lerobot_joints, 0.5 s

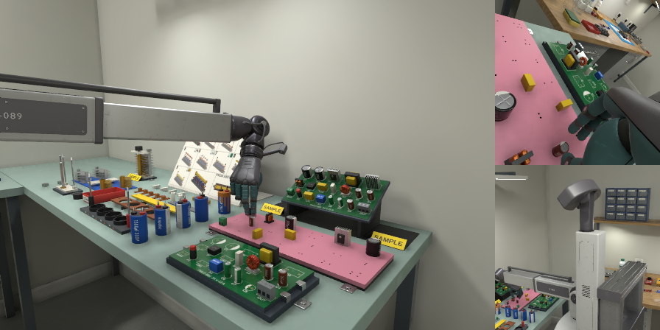R joints 7 85 294 -27 -111 132, 733 -178 51, 0 0 -100, -80 -59 0, 24, tips 15 28 121, 23 67 123, 6 67 123, -8 31 79, -18 32 70. Torso joints 691. Base. Camera 204 -771 312, 64 74 -18, 76 -65 0
{"j1.pos": 7.4, "j2.pos": 85.1, "j3.pos": 293.5, "j4.pos": -26.7, "j5.pos": -111.4, "j6.pos": 132.1, "grip.pos": 26, "thumb_x.pos": 14.6, "thumb_y.pos": 27.7, "thumb_z.pos": 121.4, "index_x.pos": 23.1, "index_y.pos": 67.0, "index_z.pos": 122.8, "middle_x.pos": 6.3, "middle_y.pos": 67.3, "middle_z.pos": 122.7, "ring_x.pos": -8.5, "ring_y.pos": 31.2, "ring_z.pos": 78.5, "little_x.pos": -18.3, "little_y.pos": 32.1, "little_z.pos": 70.3, "t1.pos": 691.4, "forward.pos": 0.0, "left.pos": 0.0, "turn_left.pos": 0.0}

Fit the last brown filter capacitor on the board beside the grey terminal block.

{"j1.pos": 7.5, "j2.pos": 83.2, "j3.pos": 296.5, "j4.pos": -26.5, "j5.pos": -109.7, "j6.pos": 132.9, "grip.pos": 25, "thumb_x.pos": 14.7, "thumb_y.pos": 28.7, "thumb_z.pos": 121.4, "index_x.pos": 23.6, "index_y.pos": 66.1, "index_z.pos": 122.8, "middle_x.pos": 6.3, "middle_y.pos": 65.8, "middle_z.pos": 122.7, "ring_x.pos": -8.5, "ring_y.pos": 31.2, "ring_z.pos": 77.4, "little_x.pos": -17.9, "little_y.pos": 32.6, "little_z.pos": 71.0, "t1.pos": 691.4, "forward.pos": 0.0, "left.pos": 0.2, "turn_left.pos": 0.0}
